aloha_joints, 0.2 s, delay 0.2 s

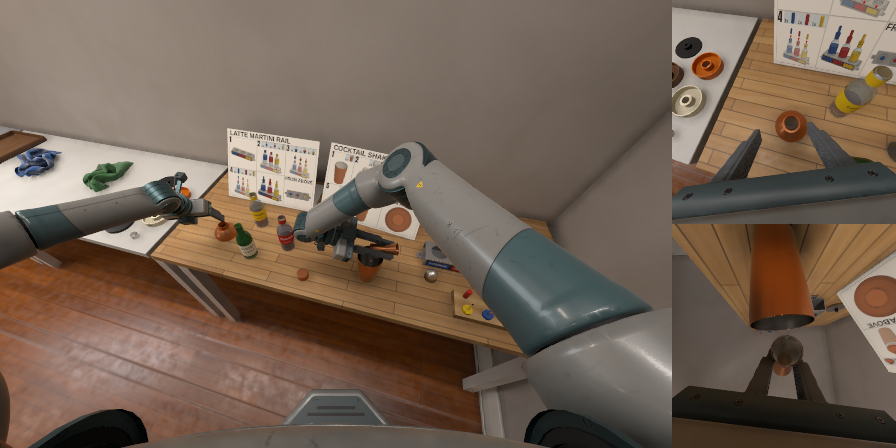R joints 84 -10 -139 71 -84 115 10, 547 -159 973, -9 -95 -31, 96 -17 24, 31. L joints 71 60 -94 90 55 -48 -127, 714 468 926, 49 5 -87, 13 -99 1, 84. Torso joints 847. Base. Head 0 49. Camera 135 3 1569, 66 0 -76, 0 -100 0
[1.232, 1.041, -1.641, 1.566, 0.957, -0.834, -2.213, 0.66, 1.472, -0.181, -2.421, 1.231, -1.475, 2.005, 0.168, 0.25, 0.847, 0.000, 0.000, 0.000, 0.000, 0.852]

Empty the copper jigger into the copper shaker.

[1.254, 0.942, -1.644, 1.454, 1.050, -0.912, -2.243, 0.66, 1.600, 0.069, -2.255, 1.611, -1.581, 1.679, 0.361, 0.13, 0.846, 0.000, 0.000, 0.000, 0.001, 0.852]
